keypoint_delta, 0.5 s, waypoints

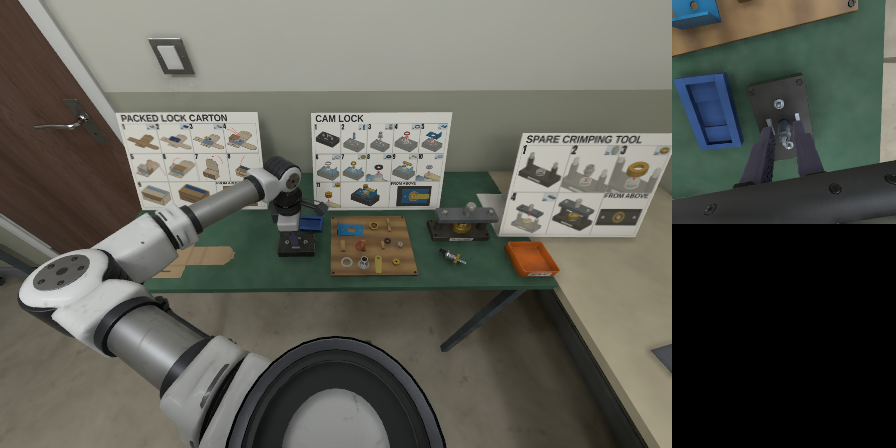R -116 577 437, 0 100 0, 3 0 -100, 21. Base. Head 0 50. Camera 632, 0 77 64, 100 0 0

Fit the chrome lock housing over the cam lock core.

R505474498500501494500501503
